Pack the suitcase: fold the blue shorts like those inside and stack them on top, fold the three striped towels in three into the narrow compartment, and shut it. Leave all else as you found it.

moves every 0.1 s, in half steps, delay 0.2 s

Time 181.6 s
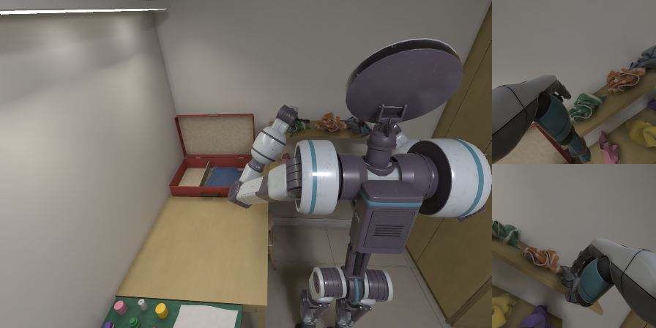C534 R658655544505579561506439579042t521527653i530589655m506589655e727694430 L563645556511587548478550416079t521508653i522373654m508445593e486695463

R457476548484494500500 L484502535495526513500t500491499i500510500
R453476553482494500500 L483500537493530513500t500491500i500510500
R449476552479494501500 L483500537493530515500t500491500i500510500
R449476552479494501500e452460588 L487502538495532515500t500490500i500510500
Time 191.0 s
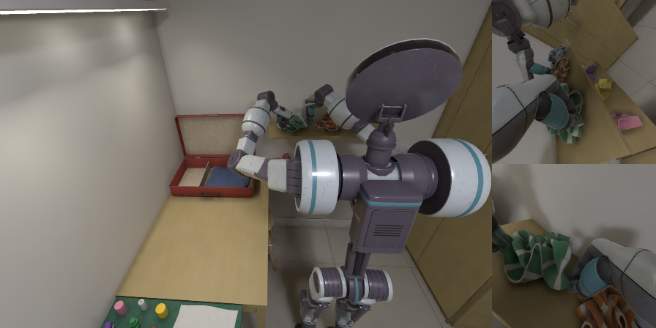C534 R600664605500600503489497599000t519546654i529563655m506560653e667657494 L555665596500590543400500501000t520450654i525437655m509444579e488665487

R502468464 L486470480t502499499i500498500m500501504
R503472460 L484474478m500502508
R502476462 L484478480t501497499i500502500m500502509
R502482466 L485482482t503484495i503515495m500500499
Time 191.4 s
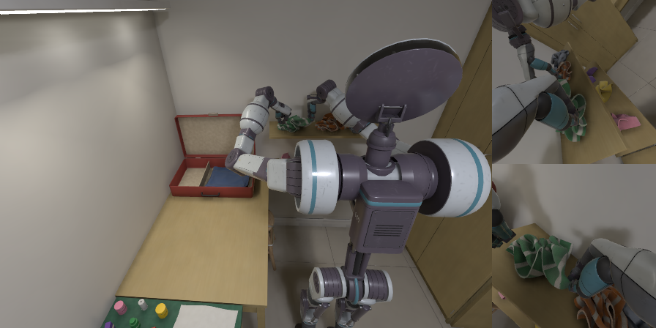C534 R601655597500600503489497599000t519546654i529563655m506560653e671656493 L552657591500590543400500501000t520450654i525434655m509445583e484662486

R502490474e519496498 L489488487t501492498i501508498m500500496
R502494482e522488501 L492494492t501496499i500503499m500500496
R502496492e514490501 Lt501498499i500502499
Lt501498499i501501500m500500503
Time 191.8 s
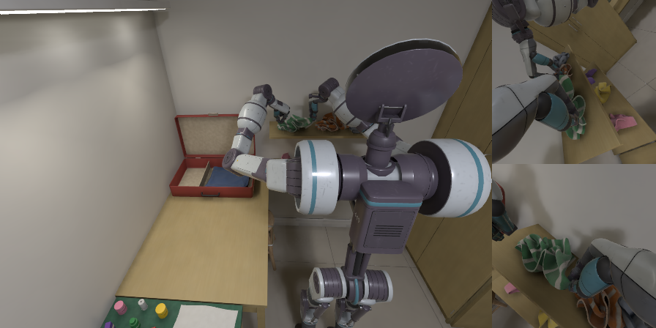C534 R601652590500600503489497599000t519546654i529563655m506560653e675656493 L549654588500590543400500501000t520450653i525434655m509446582e482662485

Lt501497498i501503499m500500504
hold
hold
Lt501496499
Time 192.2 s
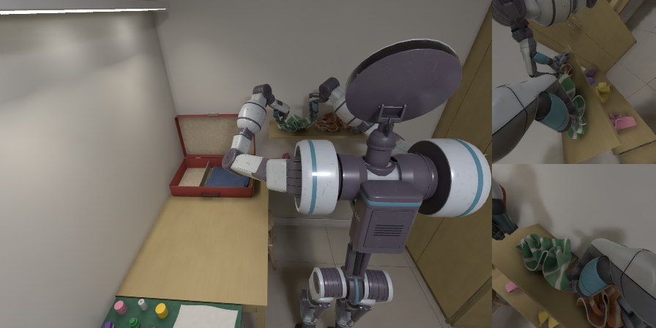C534 R601652590500600502489498599000t519546654i529563655m506560653e676655493 L549654588500590543400500501000t520450653i526434655m509446586e482662485

L500500498m500500499
hold
hold
Lt501497499
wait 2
L503502505498500500500t501499499i500501500m500500501
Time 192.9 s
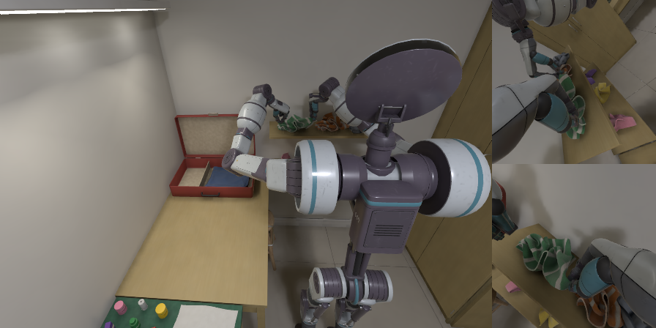C534 R601652590500600502489498599000t519546654i529563655m506560653e676655493 L549653588500590543400500501000t520450653i526434655m509446585e482662485

L508504512498502500500t501508500i499491501m500500503
L512506519496502499500t501519500i498482501m500500506
L515510524496502501500t500520500i497480500m500500507
L517514524496504501500t500514500i498486499
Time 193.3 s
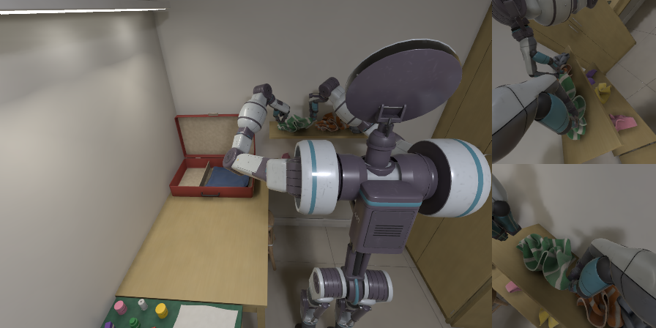C534 R601652590500600502489498599000t519546654i529563655m506560653e676655493 L550654590501591541400500502000t521457653i525427656m509446588e484661487

L517516524494504501500
L513520525492504500500
L509524523494504501500t500500501
L506528518
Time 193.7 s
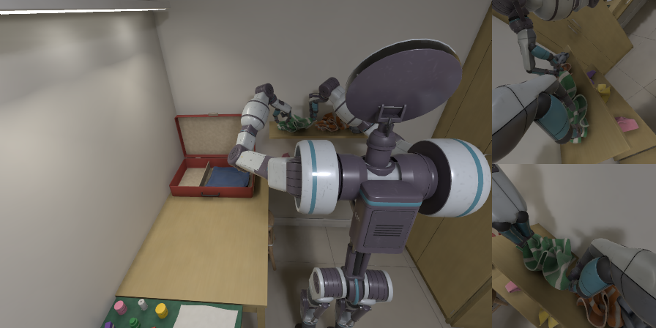C534 R601652590500600502489498599000t519546654i529563655m506560653e676655493 L554658596502593536400500505021t521471653i523413655m509446593e490659491

L503532513
L500534510500500500500
L500534508
L500530508t500499500
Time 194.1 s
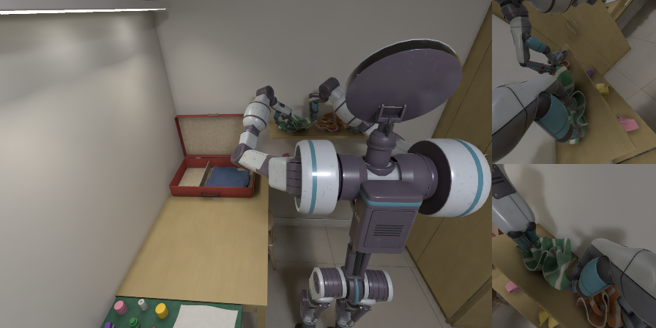C534 R601652590500600502489498599000t519546654i529563655m506560653e676655493 L555665599502594535400500506021t521471654i523413655m509446593e493660492

L501526506
L501520504
L502514502
Li499500500
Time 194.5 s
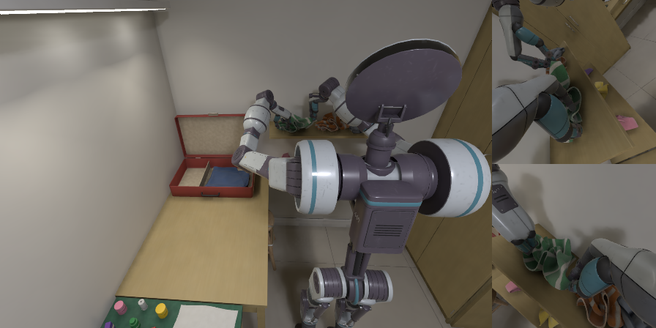C534 R601652590500600502489498599000t519546654i529563655m506560653e676655493 L555671600502594535400500506020t521470654i523413655m509446593e494662492

L500502500
Li499501500
Li500501500
Lt500497500i500503500
Lt500494500i501506500
Li501506500
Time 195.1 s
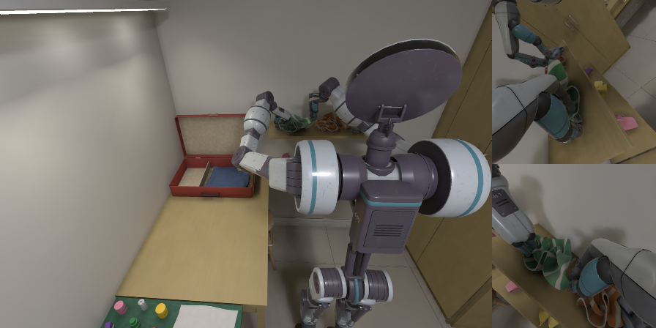C534 R601652590500600502489498599000t519546654i529563655m506560653e676655493 L555671600502594535400500506019t521470654i522414655m509446593e494662491

Lt500495500i501507500
Lt500495500i500506500
Lt500495500i500506500
Lt500495500i501507500
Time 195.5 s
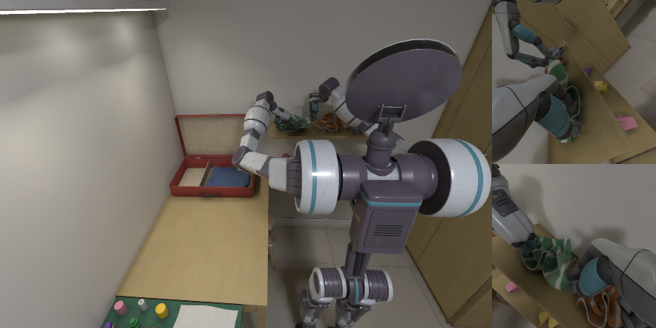C534 R601652590500600502489498599000t519546654i529563655m506560653e676655493 L555671600502594535400500506011t521464654i523420655m509446593e494662491

Lt500495500i501507500
Lt500495500i501507500
Lt500495500i501507500
Lt500494499i501507499
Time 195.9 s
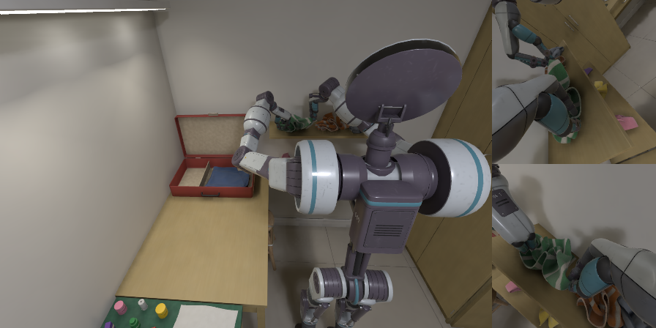C534 R601652590500600502489498599000t519546654i529563655m506560653e676655493 L555671600502594535400500506001t521458654i524427656m509446593e494662491

Lt500494499i501508498
Lt500494499
Lt500494498i501507498m500500499
Lt501484494i503517494m500500497
Lt503474490i505527489m500501496
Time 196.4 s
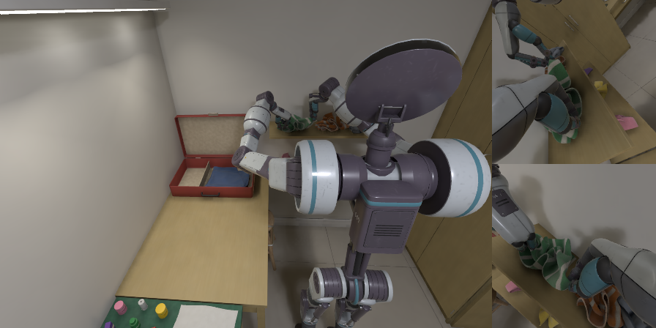C534 R601652590500600502489498599000t519546654i529563655m506560653e676655493 L555671600502594535400500506000t522454654i525433656m509446593e494662491

Lt503471488i506529487m500500496
Lm500500496
Lm500500496
Lm500500496
Lm500500496
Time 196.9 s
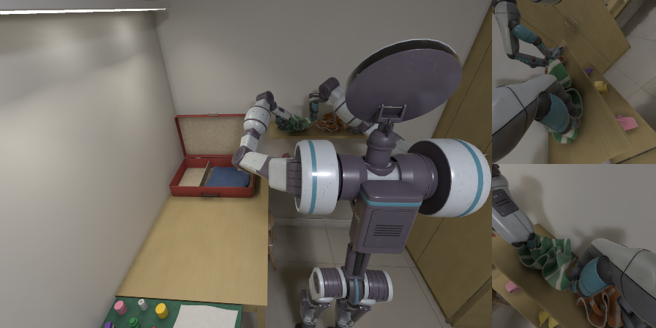C534 R601652590500600502489498599000t519546654i529563655m506560653e676655493 L555671600502594535400500506000t522454653i525434655m509446588e494662491

Lm500500496
Lm500500496
Lm500500497
Lm500499497
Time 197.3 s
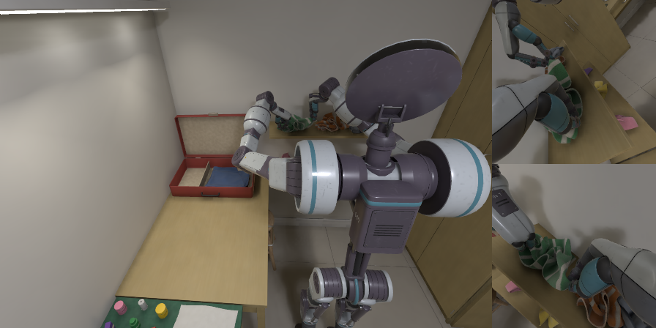C534 R601652590500600502489498599000t519546654i529563655m506560653e676655493 L555671600502594535400500506000t522454653i525434655m509446583e494662491

hold
Lm500498498
hold
hold
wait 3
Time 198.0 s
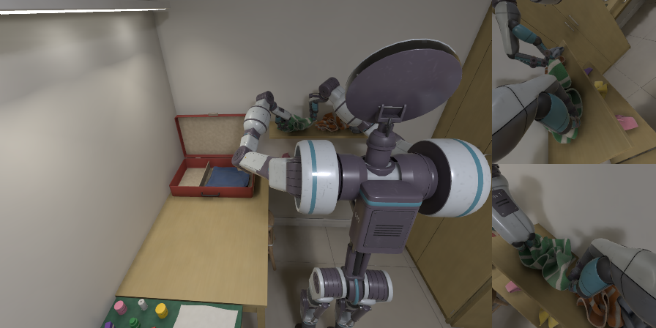C534 R601652590500600502489498599000t519546654i529563655m506560653e676655493 L555671600502594535400500506000t522454653i525434655m509444578e494662491

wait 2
L500492498
L499482496
L500472492
L499468487
L495464485
L492462482t503472489
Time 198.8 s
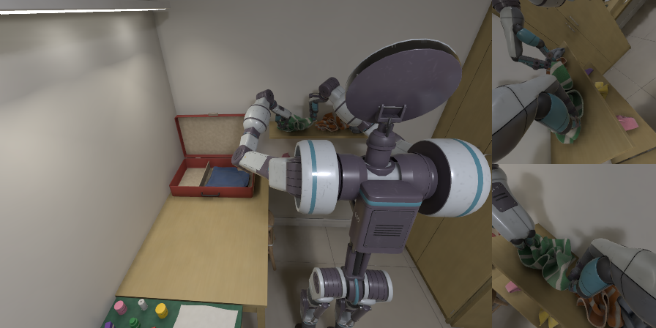C534 R601652590500600502489498599000t519546654i529563655m506560653e676655493 L555667599502594535400500506000t522454653i525434655m509444578e493661492

L486462480
L482466478
L482472480
L484478482
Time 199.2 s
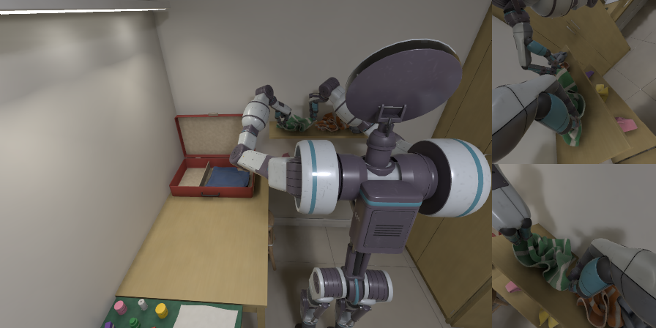C534 R601652590500600502489498599000t519546654i529563655m506560653e676655493 L553660596502594535400500506000t522454653i525434655m509444578e490659491

L487484487
L490490490
R500500500
L498498500
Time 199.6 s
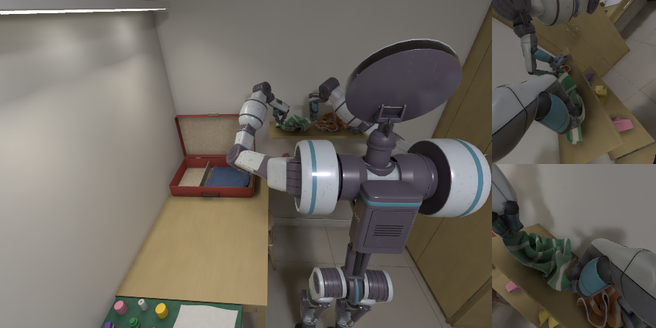C534 R601652590500600502489498599000t519546654i529563655m506560653e676655493 L549654591502594535400500506000t522454653i525434655m509444578e486658490

hold
hold
hold
hold
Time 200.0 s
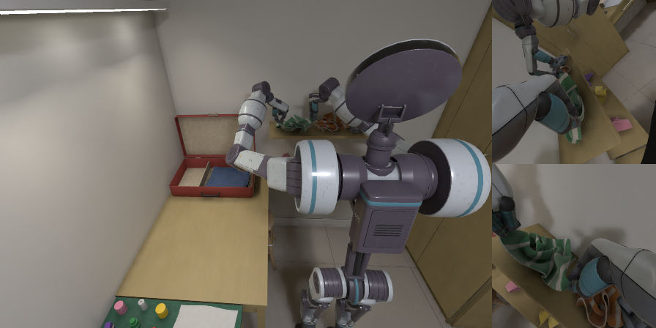C534 R601652590500600502489498599000t519546654i529563655m506560653e676655493 L549654591502594535400500506000t522454653i525434655m509444578e486658490

R499488494502500500500 L499488496
R501474486506500501500 L497474493
R503460478508500502500 L494460488
R505454470508500500500 L492454482502500500500
R506448464510500500500 L489448477
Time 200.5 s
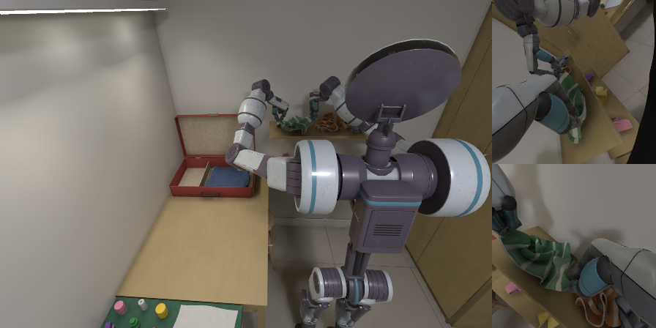C534 R601647588499600506489494599000t519546654i529563655m506560653e677655493 L548649590502594535400500506000t522454653i525434655m509444578e486656490

R507448459512500501500 L485446474502500500500
R511460449514500501500 L485454466502500500500
R516476440514500501500 L485468458502500500500
R521490435512500503500 L484482453502500498500
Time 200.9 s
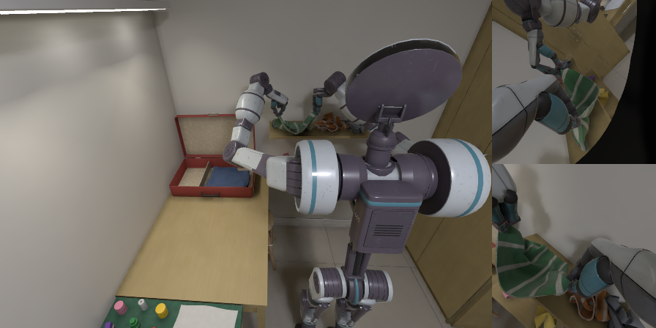C534 R603637579499599516489484598000t519546654i529563655m506560653e683655491 L545638584502593537400500506000t522454653i525434655m509444578e482652489

R523496435512498503500 L483492449502498498500
R525500436510498500500e548524470 L481500447502498500500
R529502437508500500500e548520470 L482500445502496500500
R530502437508500502500e546522467 L482500445
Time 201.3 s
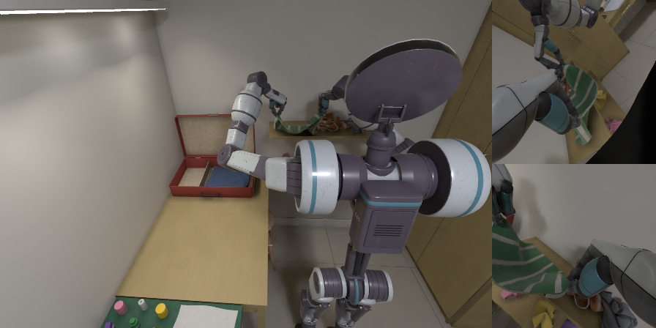C534 R608635565497597526488474596000t519546654i529563655m506560653e692662485 L542636573502592539400500505000t522454653i525434655m509444578e474655483

R532504438508500502500 L484502443502498498500
R534502440508500500500 L484502441
R534500442506500499500 L484500441500498500500
R530502447506500501500 L485502447500498500500
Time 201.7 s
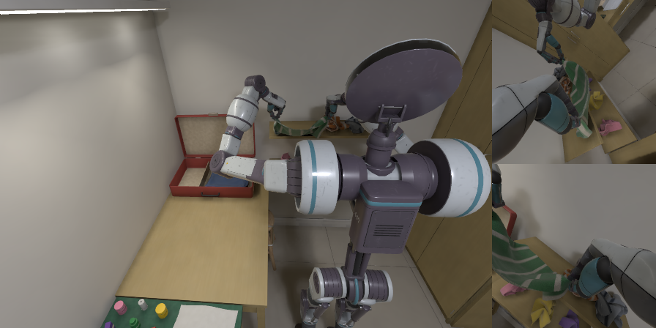C534 R615635552496594533489467594000t519546654i529563655m506560653e703667477 L538635560501591542400500502000t522454653i525434655m509444578e466659474

R528504455504500501500 L487502456
R522504466502500500500 L491502467500498500500
R513502476502500500500 L495500478
R507502489 L496502489
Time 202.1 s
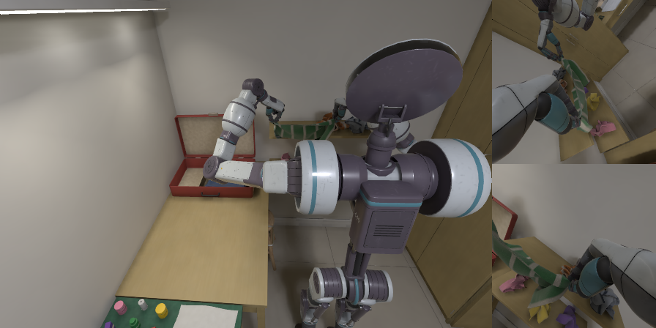C534 R621635542495593537489462592000t519546654i529563655m506560653e710670471 L535635550500590543400500501000t522454653i525434655m509444578e460660467

hold
hold
hold
hold
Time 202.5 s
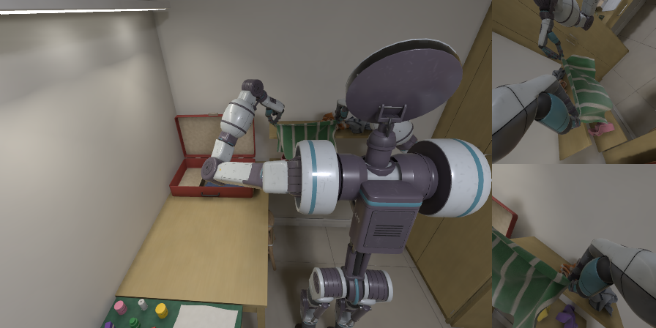C534 R622636541495592538489462592000t519546654i529563655m506560653e711671470 L535636549500590543400500500000t522454653i525434655m509444578e459660466

hold
R500498498 L500498500
L500498500
R502498500 L500498500
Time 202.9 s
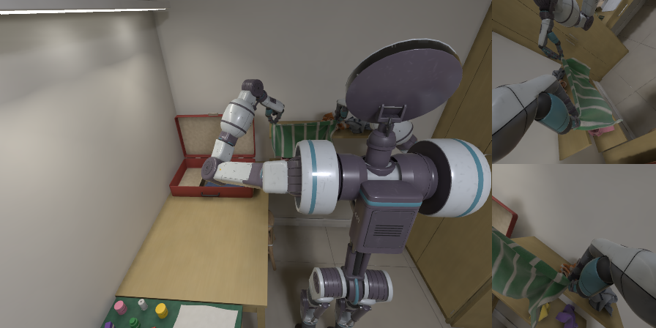C534 R622636540495593538489462592000t519546654i529563655m506560653e711671470 L535635549500590543400500500000t522454653i525434655m509444578e459660466

hold
hold
hold
hold
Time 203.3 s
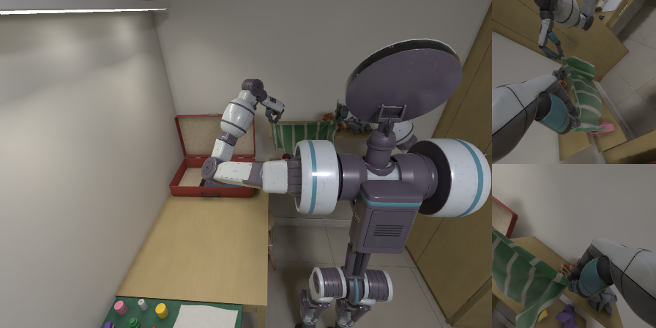C534 R622635541495593538489462592000t519546654i529563655m506560653e711671470 L535635549500590543400500501000t522454653i525434655m509444578e459660466

hold
hold
hold
hold
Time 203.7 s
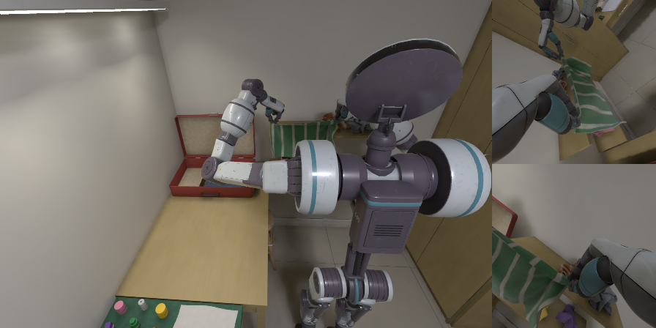C534 R622635540495593538489462592000t519546654i529563655m506560653e711671470 L535635549500590543400500500000t522454653i525434655m509444578e459660466

hold
hold
hold
hold
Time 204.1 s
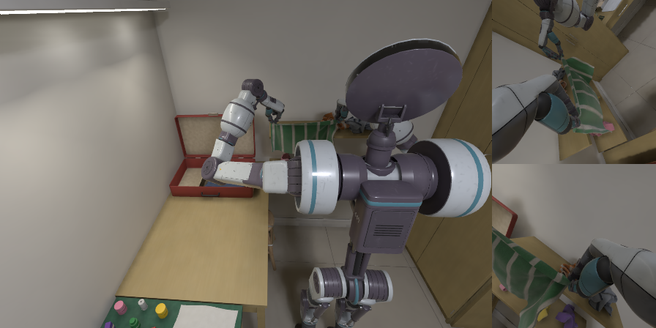C534 R622635540495593538489462592000t519546654i529563655m506560653e711671470 L535635549500590543400500501000t522454653i525434655m509444578e459660466

hold
hold
hold
hold
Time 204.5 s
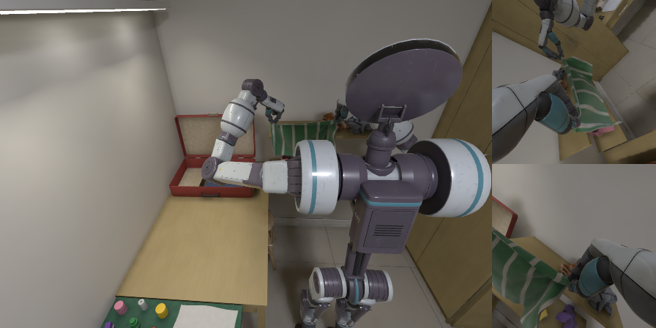C534 R622635540495593538489462592000t519546654i529563655m506560653e711671470 L535635549500590543400500501000t522454653i525434655m509444578e459660466

hold
hold
hold
hold
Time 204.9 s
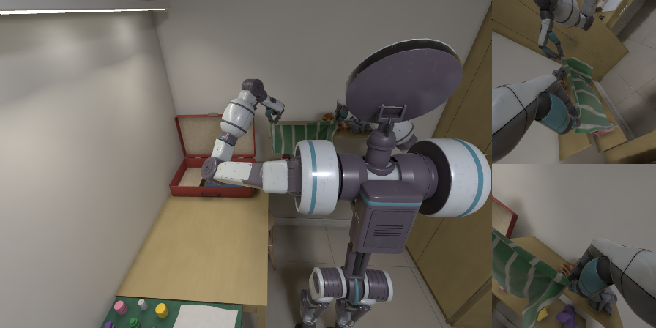C534 R622635540495593538489462592000t519546654i529563655m506560653e711671470 L535635549500590543400500500000t522454653i525434655m509444578e459660466

hold
hold
hold
hold
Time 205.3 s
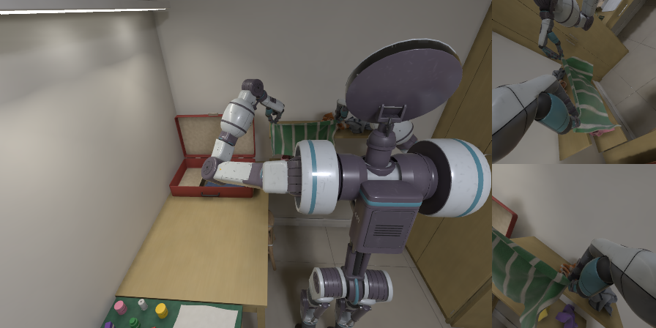C534 R622635540495593538489462592000t519546654i529563655m506560653e711671470 L535635549500590543400500500000t522454653i525434655m509444578e459660466

hold
hold
hold
hold
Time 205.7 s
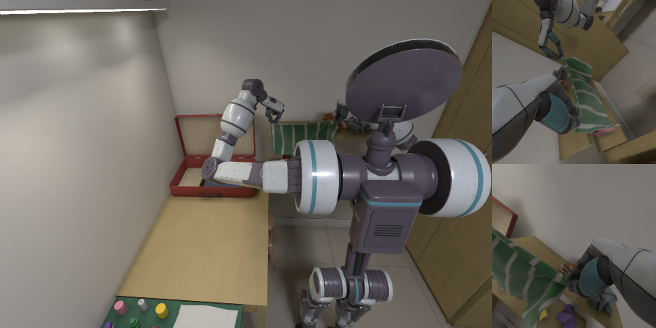C534 R622635540495593538489462592000t519546654i529563655m506560653e711671470 L535635549500590543400500500000t522454653i525434655m509444578e459660466

hold
hold
hold
hold
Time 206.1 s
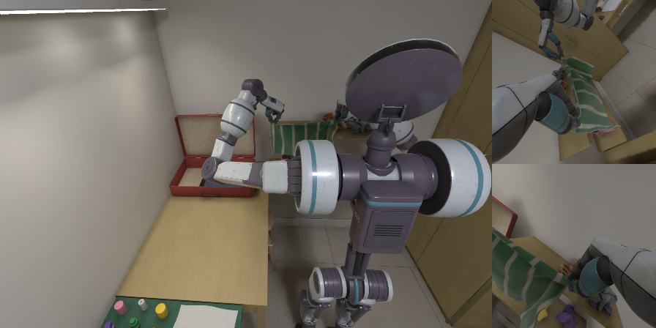C534 R622635540495593538489462592000t519546654i529563655m506560653e711671470 L535635549500590543400500500000t522454653i525434655m509444578e459660466

hold
hold
hold
hold
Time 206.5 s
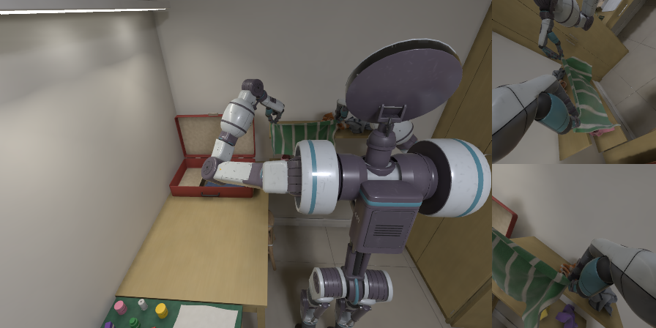C534 R622635540495593538489462592000t519546654i529563655m506560653e711671470 L535635549500590543400500500000t522454653i525434655m509444578e459660466

hold
hold
hold
hold
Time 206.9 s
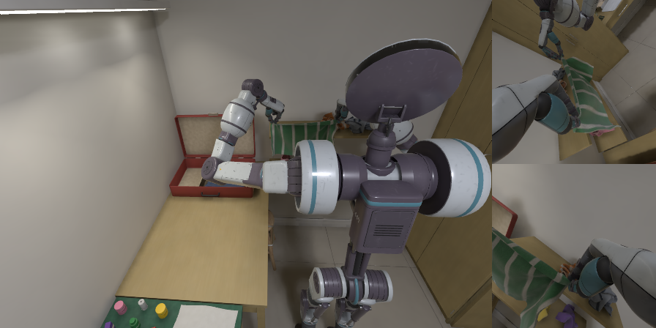C534 R622635540495593538489462592000t519546654i529563655m506560653e711671470 L535635549500590543400500500000t522454653i525434655m509444578e459660466

hold
hold
hold
hold
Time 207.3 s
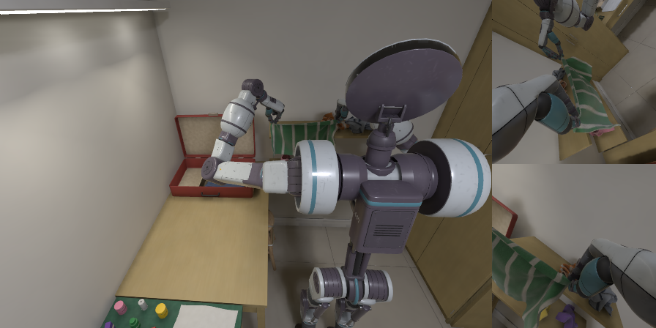C534 R622635540495593538489462592000t519546654i529563655m506560653e711671470 L535635549500590543400500500000t522454653i525434655m509444578e459660466

hold
hold
hold
hold
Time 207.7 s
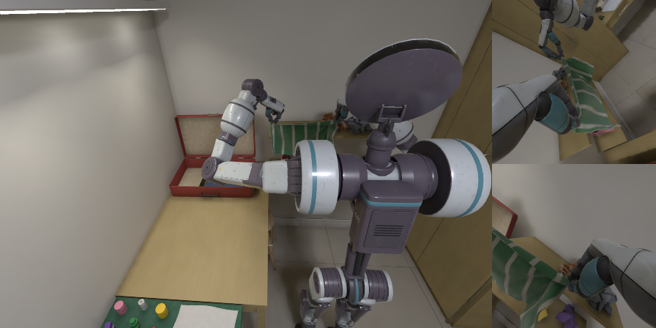C534 R622635540495593538489462592000t519546654i529563655m506560653e711671470 L535635549500590543400500500000t522454653i525434655m509444578e459660466

hold
hold
hold
B501500501
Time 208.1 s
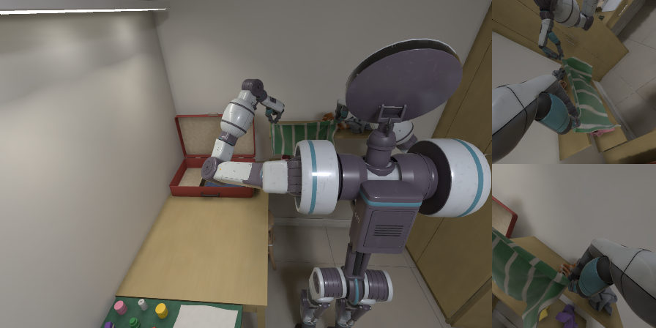C534 R622635540495593538489462592000t519546654i529563655m506560653e711671470 L535635549500590543400500500000t522454653i525434655m509444578e459660466

B501499506
B502498512
B502498519
B503497526
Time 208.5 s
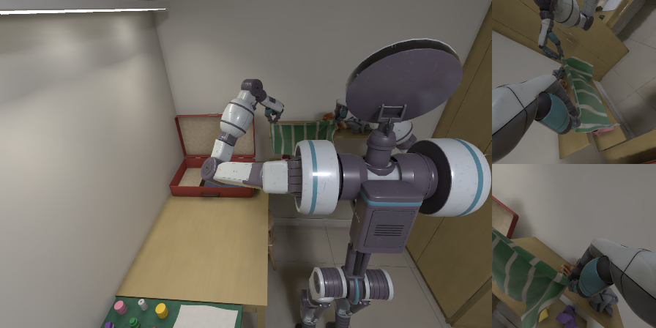C534 R620635541495593537488462592000t519546654i529563655m506560653e710671472 L533635548499590543400500499000t522454653i525434655m509444578e458660464

B504496532
B505495538
B506495544
B507494550
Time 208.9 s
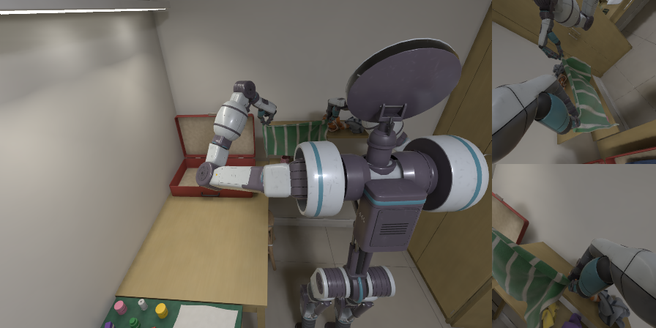C534 R607635544491593537479462590000t519546654i529563655m506560653e703671484 L519635543496590542401500489000t521454653i525434655m509444578e453660452

B508494556
B508493561
B509492565
B509492569
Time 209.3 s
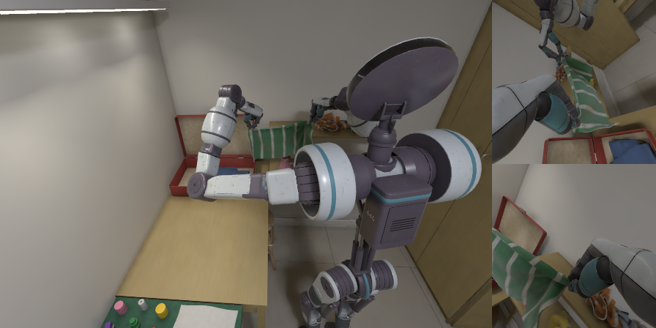C534 R583635547485593535464462585000t519546654i529563655m506560653e688671504 L497635531489590541404500473000t521454653i525435655m509444578e447660431

B510492572
B511491575
B511491578
B511491581
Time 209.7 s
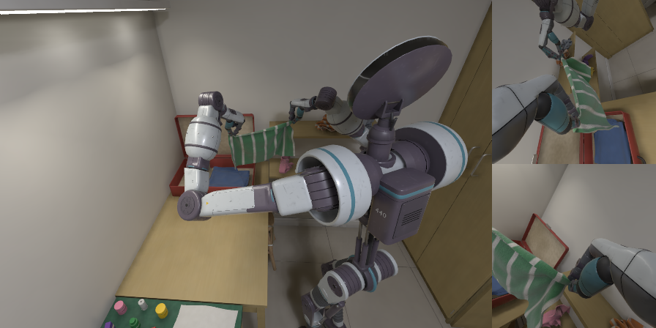C534 R553635545478593531447462576000t519546654i529563655m506560653e664670525 L472635511480590538412500453000t521454653i525435655m509444578e445660402

B511491583
B511490584
B512490584
B512490584
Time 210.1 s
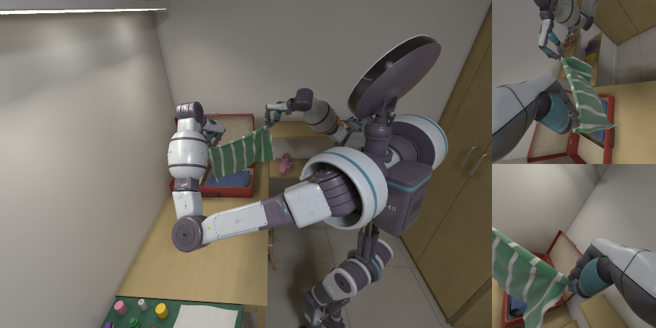C534 R518635534471593524429462560000t519546654i529563655m506560653e632670543 L449635481471590532427500432000t520454653i525435655m509444578e450660368

B512491583
B511491582
B511491580
B511491578
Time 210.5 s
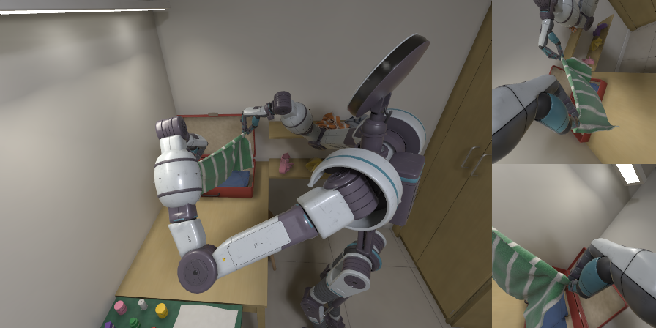C534 R488635515466593516416462540000t519546654i529563655m507560653e595670552 L435635446464590523446500416000t520454653i525435655m509444578e464660337

B510491576
B509492572
Li505527488 B509492568
B509492564
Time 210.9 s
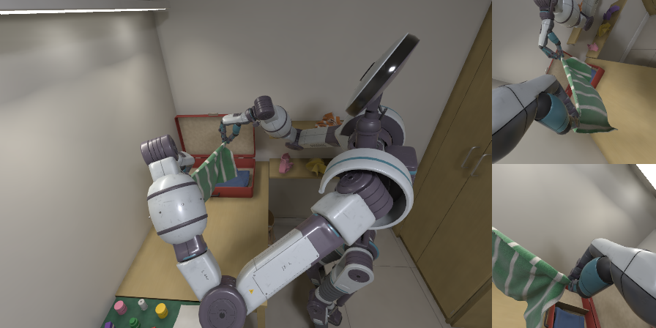C534 R466635491463593508409462520000t519546654i529563655m507559653e561670552 L429635411460590514467500406000t519454653i525436655m509444578e483660312

B508493560
Lt505471489 B508494555
Li505527488 B507494550
B506495544
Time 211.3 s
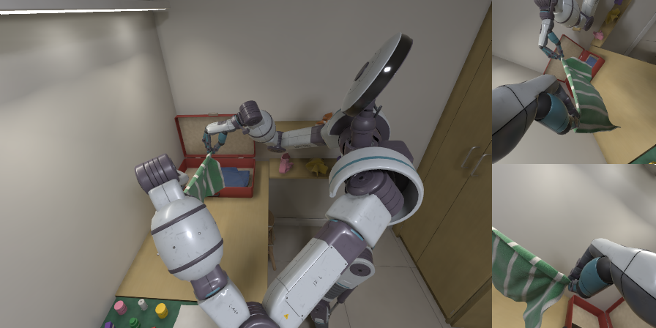C534 R452635469462593501407462503000t520546654i529563655m507559652e535670546 L431635384458590507485500401000t519454654i526436655m509444578e502660296

Lt505470488i505527487 B505496537
Lt505468488i505527487 B504496531
B503497525
Li505528487 B502498519
